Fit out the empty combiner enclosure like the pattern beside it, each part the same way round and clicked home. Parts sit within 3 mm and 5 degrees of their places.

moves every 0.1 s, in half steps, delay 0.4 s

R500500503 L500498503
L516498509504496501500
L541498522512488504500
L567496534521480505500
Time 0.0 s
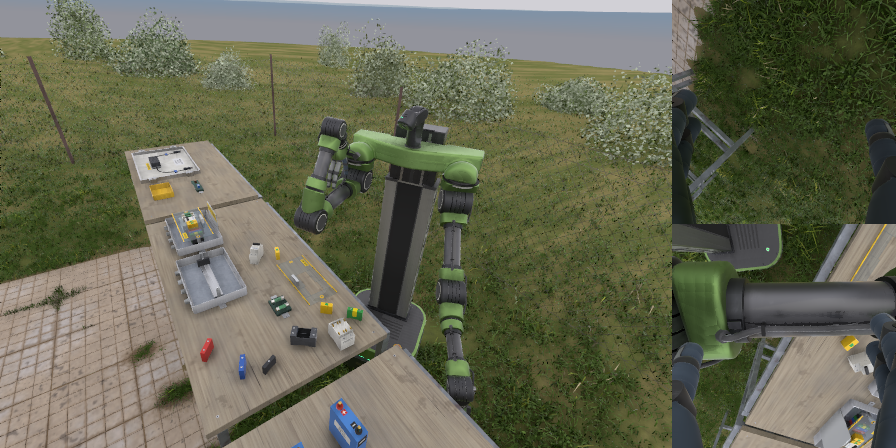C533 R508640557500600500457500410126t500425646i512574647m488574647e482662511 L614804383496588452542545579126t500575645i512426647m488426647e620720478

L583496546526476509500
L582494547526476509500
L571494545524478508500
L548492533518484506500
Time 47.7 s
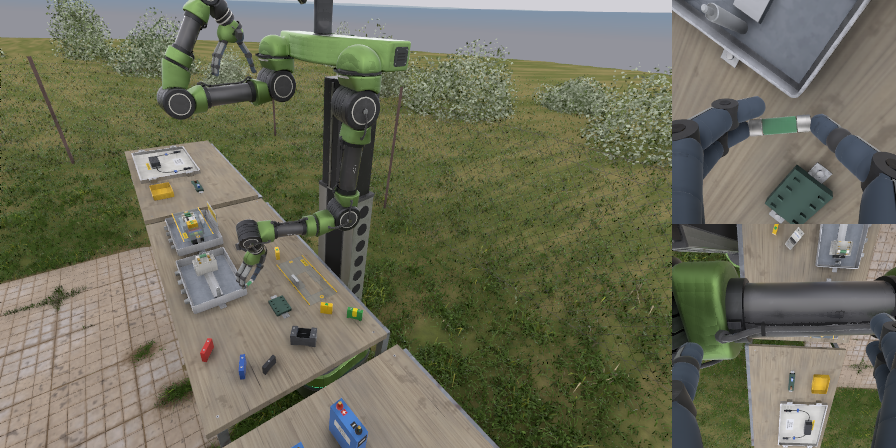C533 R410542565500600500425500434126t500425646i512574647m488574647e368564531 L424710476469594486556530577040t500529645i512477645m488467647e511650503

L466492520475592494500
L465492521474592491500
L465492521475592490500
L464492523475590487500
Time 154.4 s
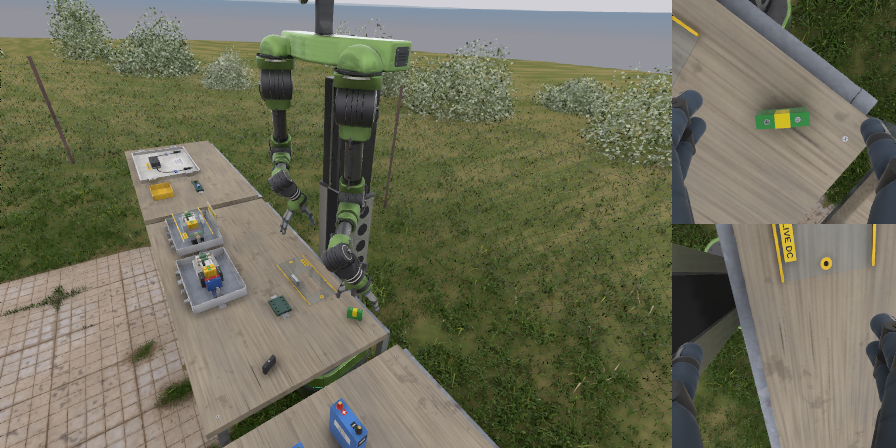C533 R465696549502600491414497449126t500425646i512574647m488574647e438640630 L527708452508595530590506458124t500571646i512430647m488430647e520648527

L500500500
L500502500
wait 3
L500520500t500496500i500504500m500504500
L501540498498500499500t500489500i500511500m500512500
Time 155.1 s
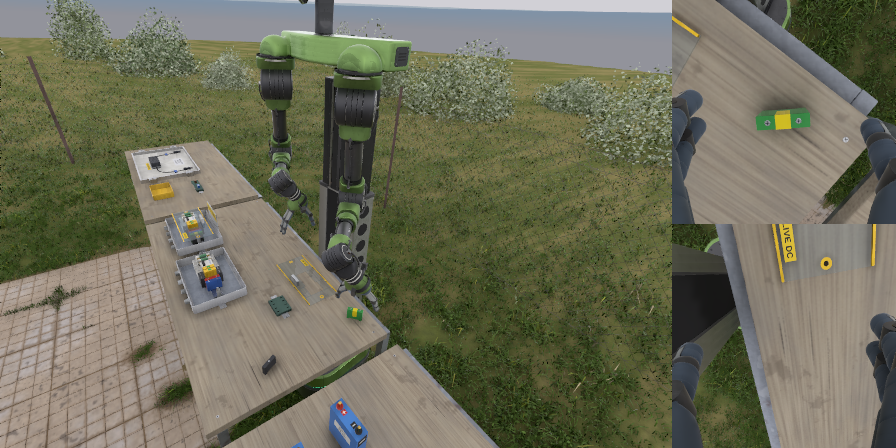C533 R465696549502600491414497449126t500425646i512574647m488574647e438640630 L527709452508595530590506457124t500571646i512430647m488430647e520648527

L501552498t500489500i500511500
L501548498t500489499i500510499m500511499
L502538501t500490499i500510499m500511499
L502528501t500489500i500511500m500511500
Lt500488500i500512500m500513500
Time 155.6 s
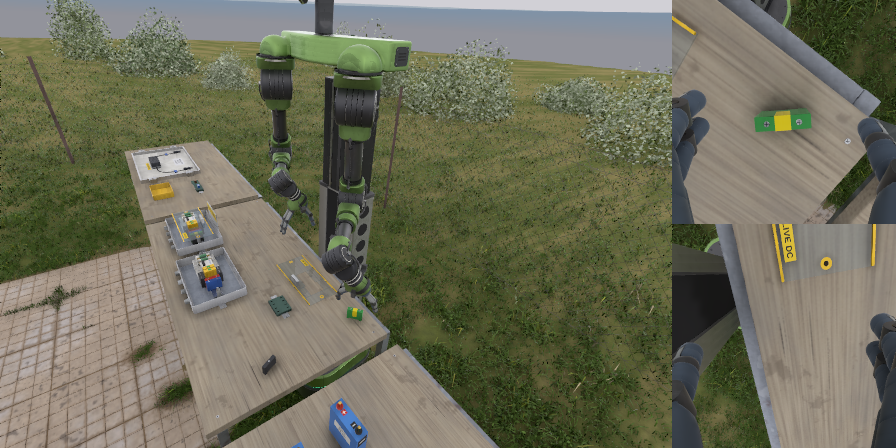C533 R465696549502600491414497449126t500425646i512574647m488574647e438640630 L527711452508595530590506458115t500567646i512435647m488435647e520648527

Lt500488500i500513500m500513500
L500502500t500488500i500512500m500512500
Lt500488500i500512500m500512500
Lt500499500i500501500m500501500
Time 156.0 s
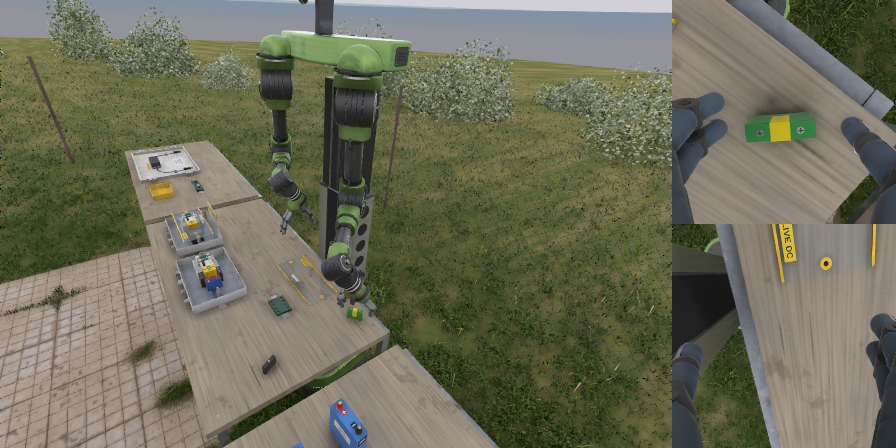C533 R465696548502600491414497449126t500425646i512574647m488574647e438640630 L527719452508595530590505457084t500551645i512450647m488451646e520648526

Lt500495500i500504500m500504500
Lt500491498i500507499m500508499
Lt500487498i500510499m500511499
hold
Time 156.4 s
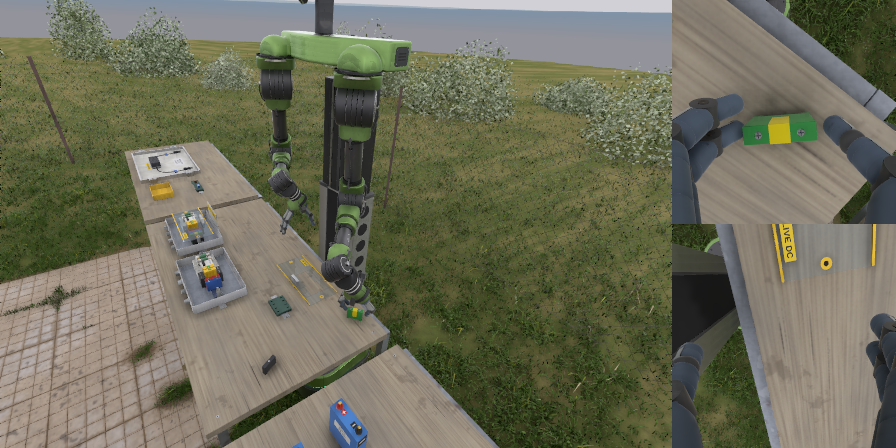C533 R465696549502600491414497449126t500425646i512574647m488574647e438640630 L527720452508595530590505457058t500539646i512463647m488463646e520648526

Lt500490498i500506499m500512498
L489490502500510500500t500490498i500505499m500514497
L467474501500524500500
L437460501500544500500m500515498
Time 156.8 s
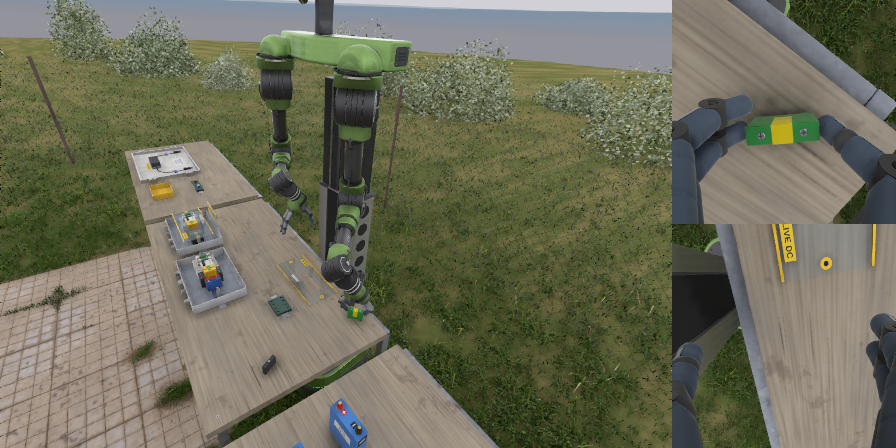C533 R465696548502600491414497449126t500425646i512574647m488574647e438640630 L527720452508595529590505457049t500533645i512469646m488466647e520648526

L410458504500560500500t500491499m500513498
L394462509500574500500
L385466512502580501500t500493499i500499500m500512498
L379468516502584501500
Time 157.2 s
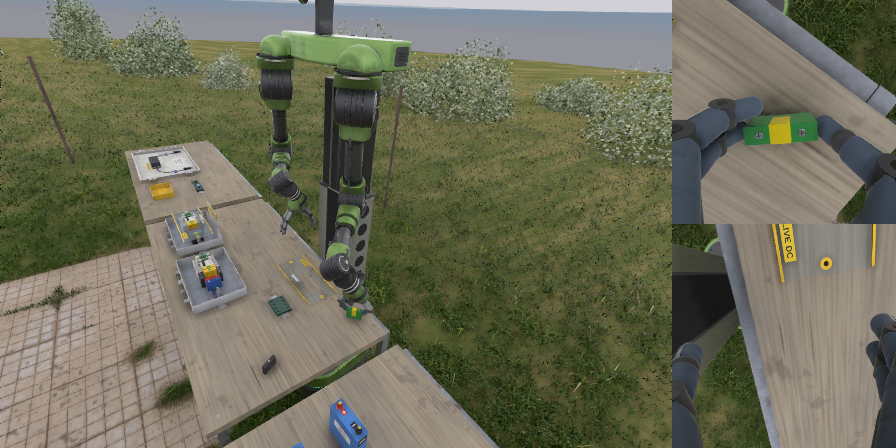C533 R465696548502600491414497449126t500425646i512574647m488574647e438640630 L524717451511595529587505451044t500532645i512476645m488465647e522648527

L374470520502586501500t500494499i500498501m500511498
L369472523502588501500
L362472526502588501500
L356472528502588501500m500512498
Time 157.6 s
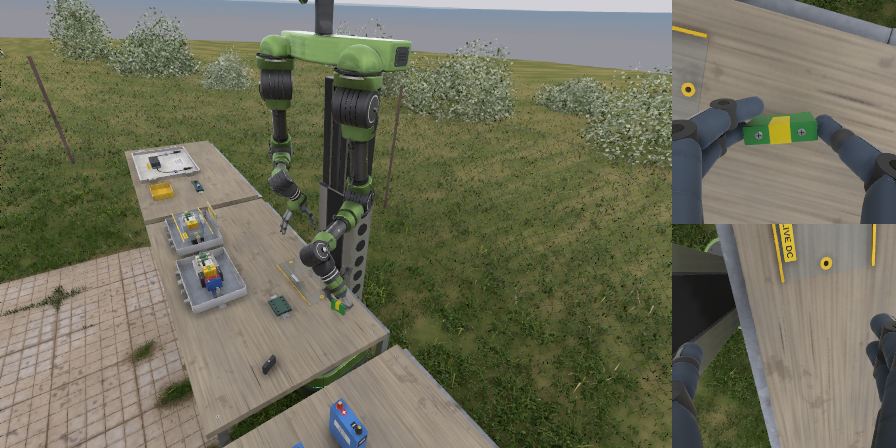C533 R465696549502600491414497449126t500425646i512574647m488574647e438640630 L507711453522595522559505420044t500532645i512476645m488465647e531647526

L348472528500586503500t500494499
L346474528500584503500m500511498
L343474529502578501500
L342476531502574501500t500495499
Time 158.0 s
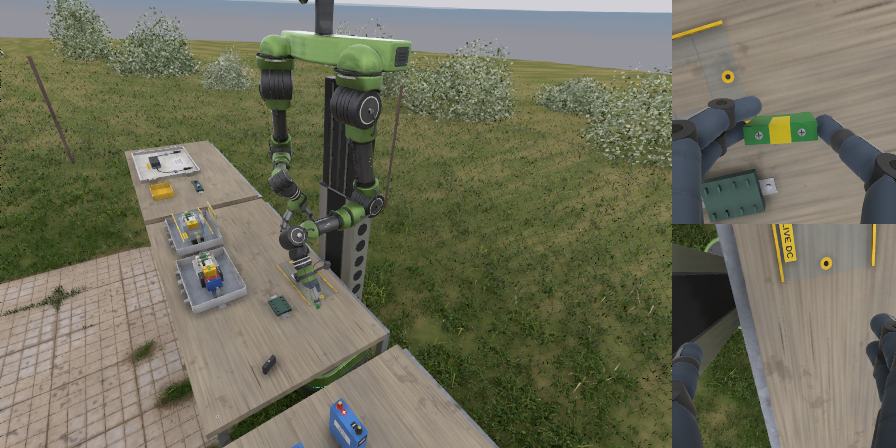C533 R465696548502600491414497449126t500425646i512574647m488574647e438640630 L488707455530595511519505402045t500532645i512474646m488465647e535647520

L340476532503568502500
L342478533503564502500
L344480534502560501500t500493499m500512498
L345484536500558503500
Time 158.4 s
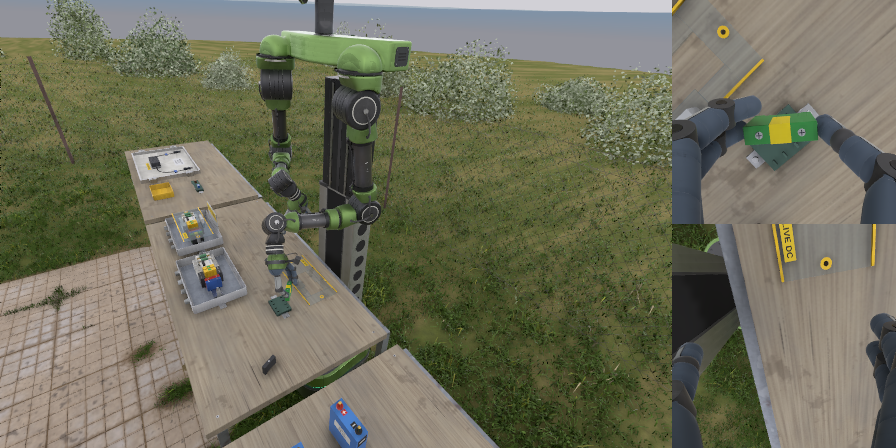C533 R465696548502600491414497449126t500425646i512574647m488574647e438640630 L463702460532595495471505404045t500532645i512474646m488465647e531649511

L344488537500554503500
L346496538500552503500
L346504538502548501500
L361524537502544501500
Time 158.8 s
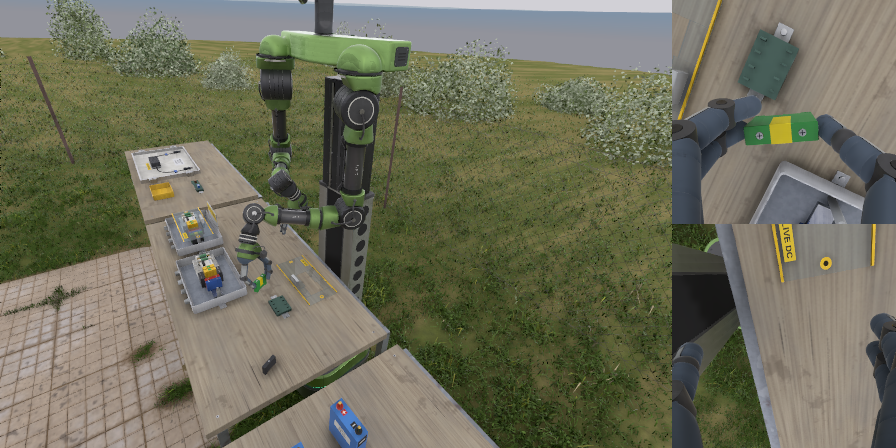C533 R465696548502600491414497449126t500425646i512574647m488574647e438640630 L433698465528595484435506425046t500533645i512474646m488465647e512650504

L383550531502536501500
L418570524500526503500
L455578514
L484564505
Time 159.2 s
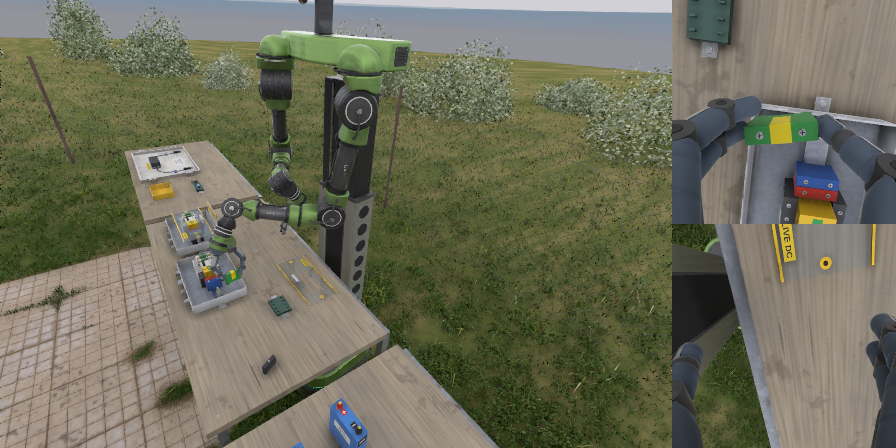C533 R465696549502600491414497449126t500425646i512574647m488574647e438640630 L407698471522595476415506447046t500533645i512474646m488465647e493647503

L500538500
L503516500
hold
hold
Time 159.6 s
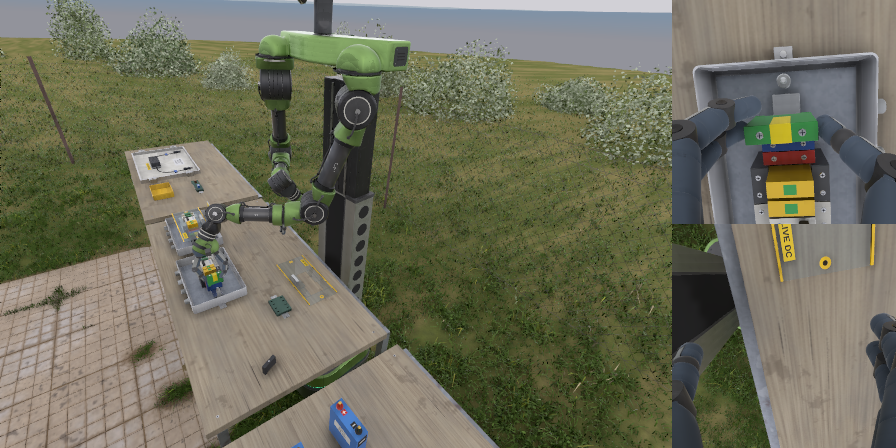C533 R465696549502600491414497449126t500425646i512574647m488574647e438640630 L393708475518595474409506460046t500533645i512474646m488465647e485645503

hold
hold
L502502501503502500500
L500506503504504498500
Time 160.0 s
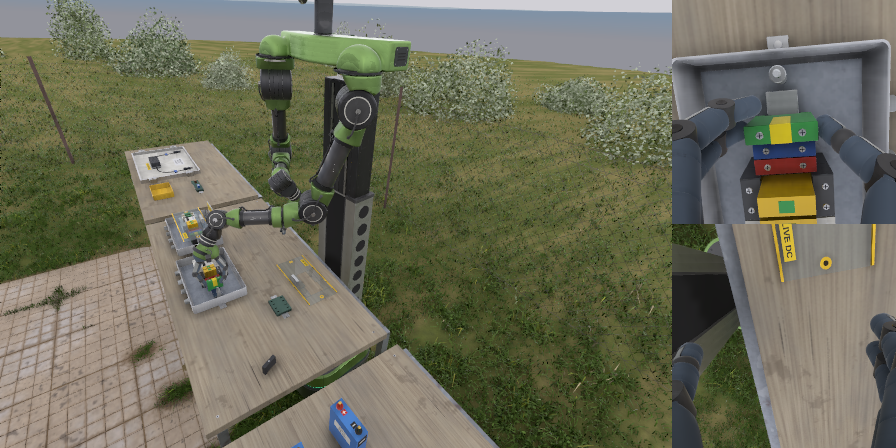C533 R465696549502600491414497449126t500425646i512574647m488574647e438640630 L393713475517595474409506460046t500533645i512474646m488465647e484645503

L499510504505504496500
L498512503
L500512503
L502512501
L502510501
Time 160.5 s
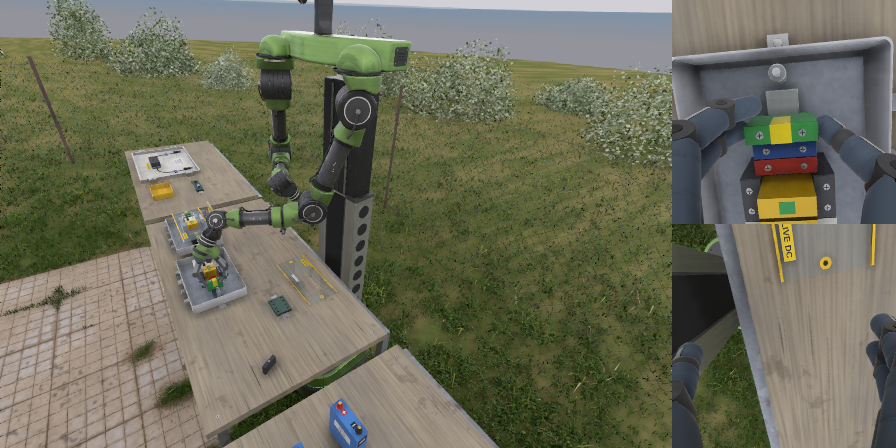C533 R465696549502600491414497449126t500425646i512574647m488574647e438640630 L393714476518595475408507461046t500533645i512474646m488465647e484644503

L500510503
L500508503
hold
hold
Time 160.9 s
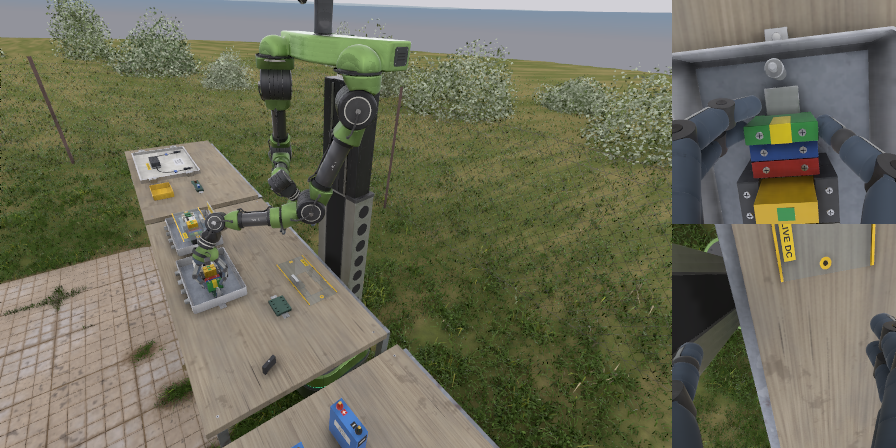C533 R465696549502600491414497449126t500425646i512574647m488574647e438640630 L392716476518595476408508462046t500533645i512474646m488465647e483644503

hold
hold
hold
L504500501t500497500m500506499
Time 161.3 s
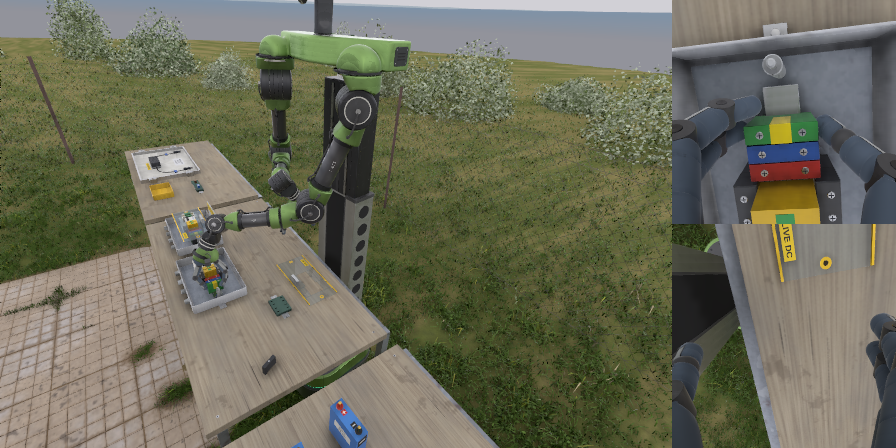C533 R465696549502600491414497449126t500425646i512574647m488574647e438640630 L392717476518595476408508462046t500533645i512474646m488465647e482644503

L506500502t500501500m500501500
Lt500501500i500498500m500498500
L506498502t500502500i500497500m500497500
L504490501t500503500i500495500m500496500
L504480501t500508500i500487500m500492500
L503470500t500508500m500495500
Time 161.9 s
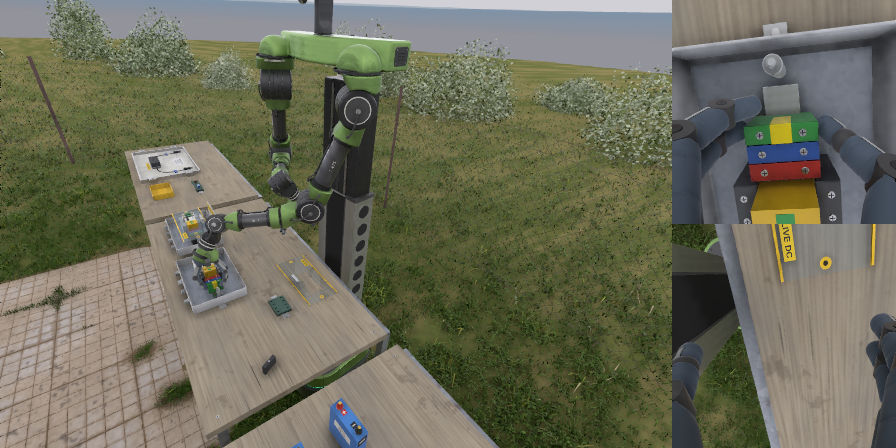C533 R465696549502600491414497449126t500425646i512574647m488574647e438640630 L392717476518595476408508462047t500533645i512474646m488465647e482644503

L504466501502500501500t500505500i500491501m500498500
L515472506510498507500m500501500
L527480510518498513500
L538488515523496519500i500499500
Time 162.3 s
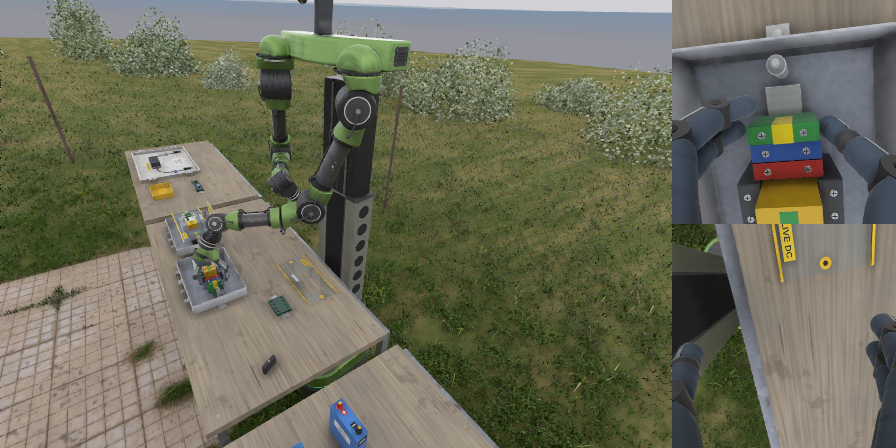C533 R465696549502600491414497449126t500425646i512574647m488574647e438640630 L392716477518595476408508462056t500538645i512469646m488461647e483644503

L541494515526498522500
L543500516528498523500
L540502517526498522500
L529502511519498514500
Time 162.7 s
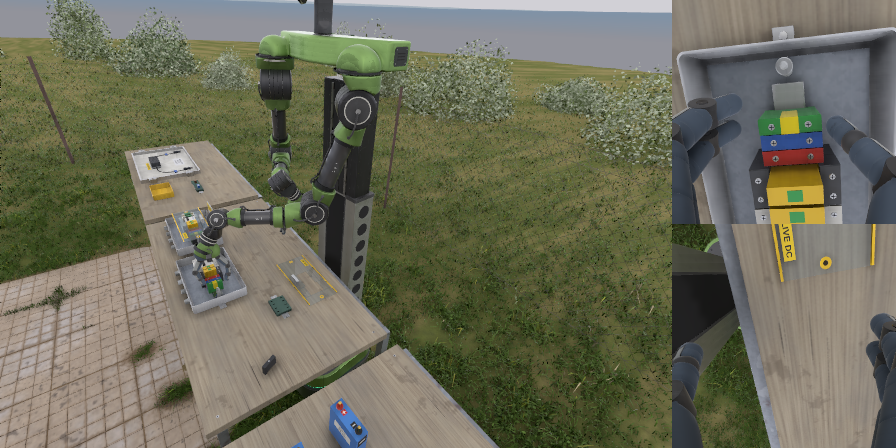C533 R465696549502600491414497449126t500425646i512574647m488574647e438640630 L395711478514597482408506462066t500542645i512460647m488459647e490647502

hold
hold
hold
L502500501
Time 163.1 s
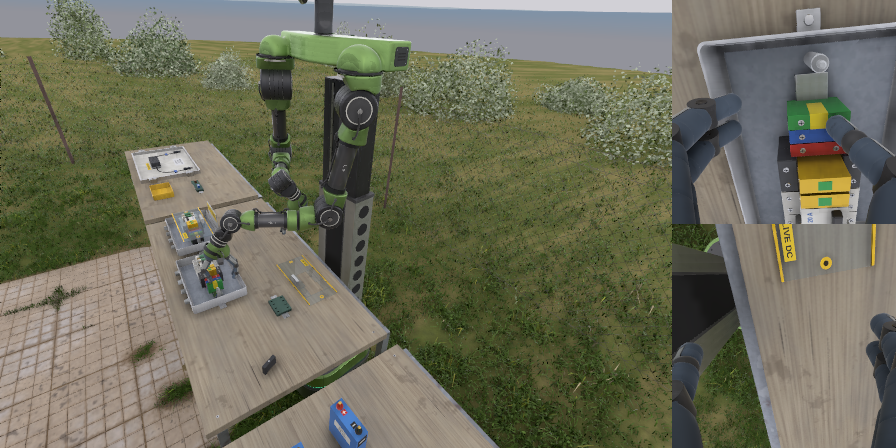C533 R465696549502600491414497449126t500425646i512574647m488574647e438640630 L400711480503600496408501461066t500542645i512459647m488459647e500649503

hold
hold
hold
L503498502
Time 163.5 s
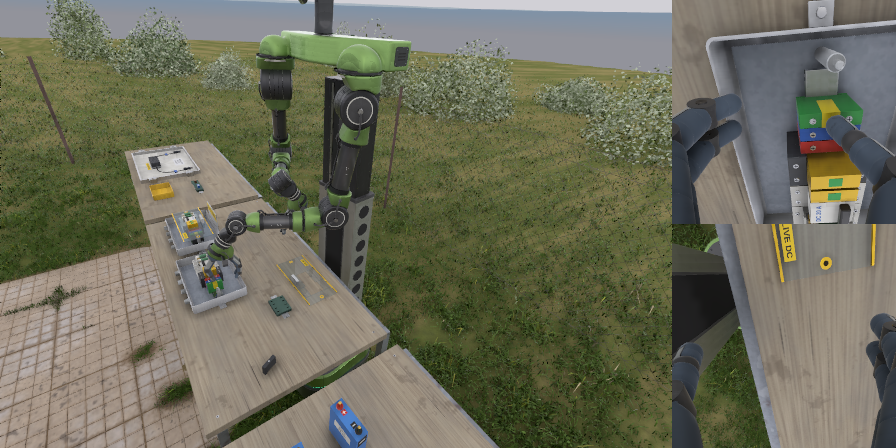C533 R465696549502600491414497449126t500425646i512574647m488574647e438640630 L402712481500600500408500461066t500542645i512459647m488459647e503649503

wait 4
L503502500
L503506500
L503510500
L503512500
L504512501501500498500
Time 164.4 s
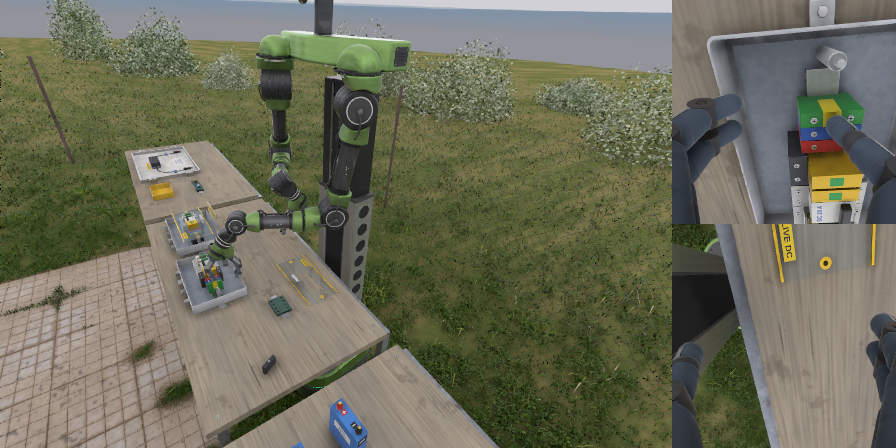C533 R465696549502600491414497449126t500425646i512574647m488574647e438640630 L402712482500600500408500461066t500542645i512459647m488459647e503649503

L506512502502500497500
L509516501502500494500t500499500
L509520501503500492500
L512524501
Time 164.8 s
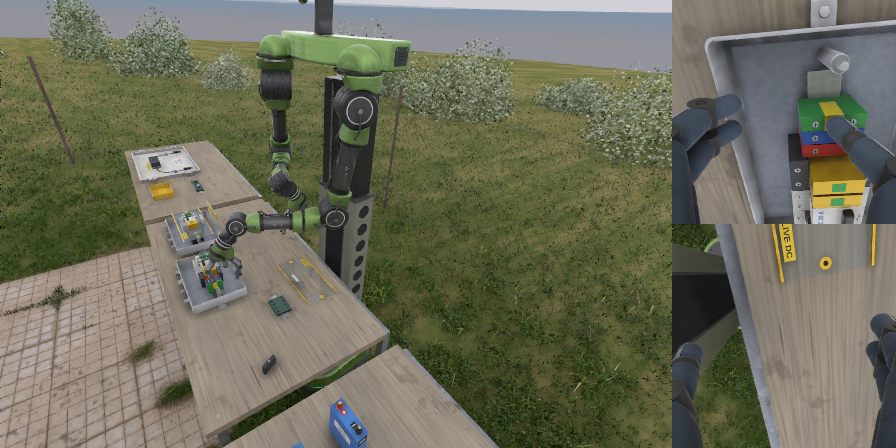C533 R465696549502600491414497449126t500425646i512574647m488574647e438640630 L402713481500600500408500461066t500543645i512459647m488459647e503649503

L512528501504500491500
L513532502504500488500t500498502
L514536501505498486500t500498502
L516540502506500485500
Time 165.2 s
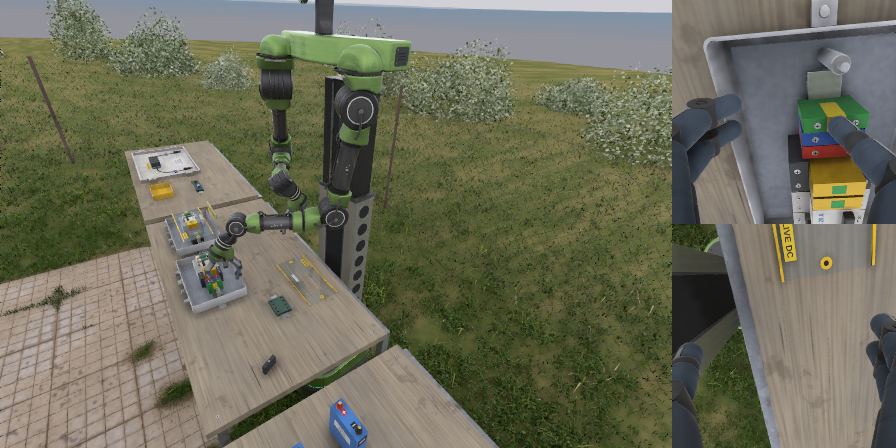C533 R465696549502600491414497449126t500425646i512574647m488574647e438640630 L402713481500600500408501461067t500544645i512459647m488459647e503649503

L519546501507500483500
L520550503t500497502
L498502496500500500500
Lt500497503
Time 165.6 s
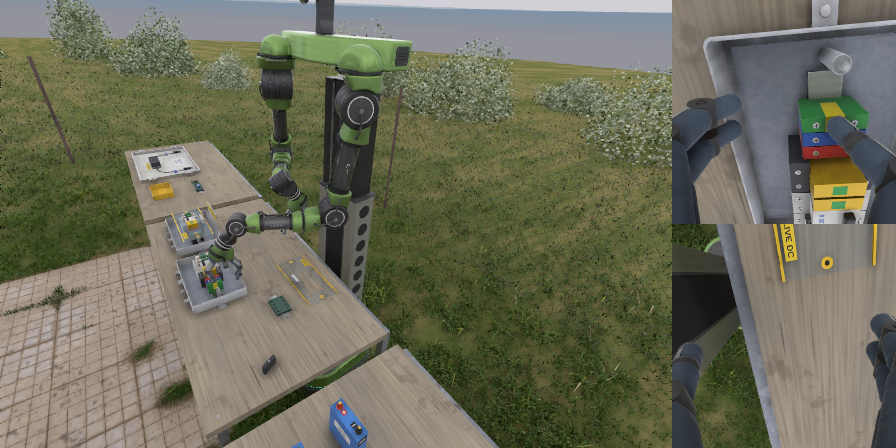C533 R466696549502600491414497449126t500425646i512574647m488574647e438640630 L402714482500600500408501461067t500543645i512459647m488459647e502649503

hold
Lt500497501
hold
Lt500502500
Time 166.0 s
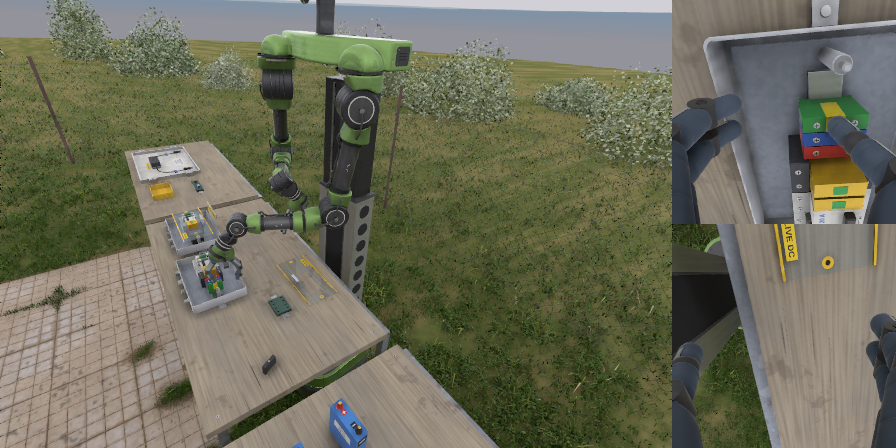C533 R466697549502600491414497449126t500425646i512574647m488574647e438640630 L402714482499600500408499461068t500544645i512459647m488459647e503649503

L504504501t500503500i500499500
L508484493502484497500t500513500i500491500m500491500
L511462485501466498500t500524499i500483500m500483500
L516452472500440500500t500530498i500476500m500476500
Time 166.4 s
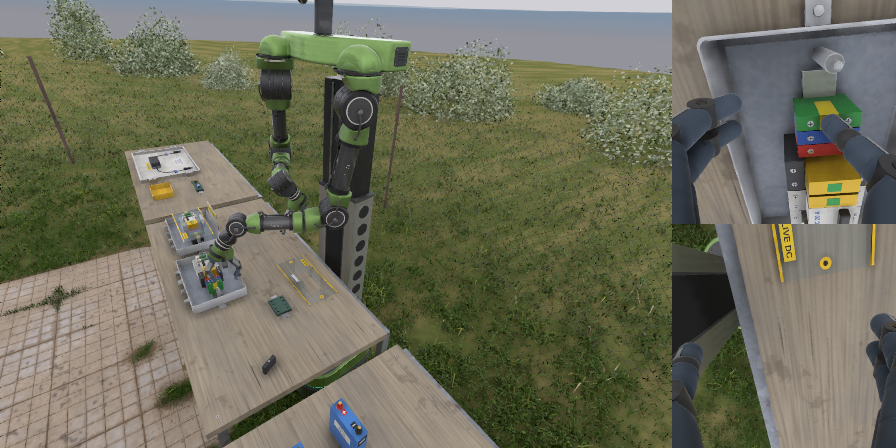C533 R465696549502600491414497449126t500425646i512574647m488574647e438640630 L401713481499600500408499461062t500539647i512459647m488459647e503650503

L523460465498420499500t500519498
L529476460497406498500t500508499
L531484458497400498500m500496499
L530490455498398499500t500499500
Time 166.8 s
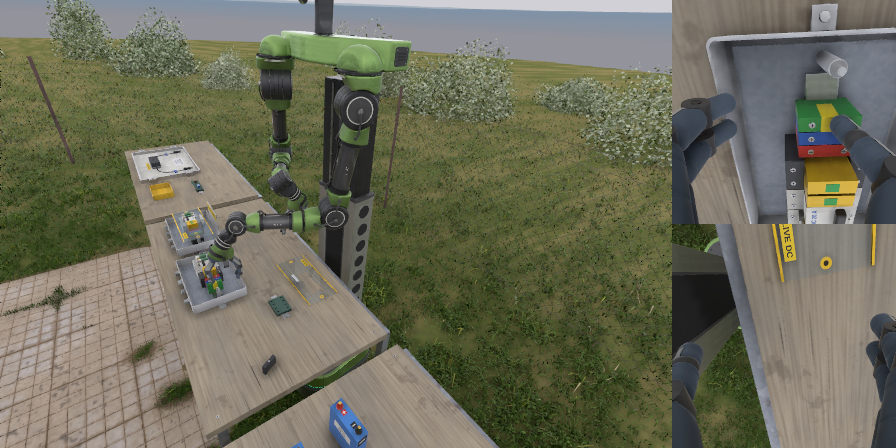C533 R465696549502600491414497449126t500425646i512574647m488574647e438640630 L402711480500600501411500454082t500551647i512452647m488451647e503649503

L531494454498398499500
L533496452499398502500
L534496453499398504500
L535498452500398510500
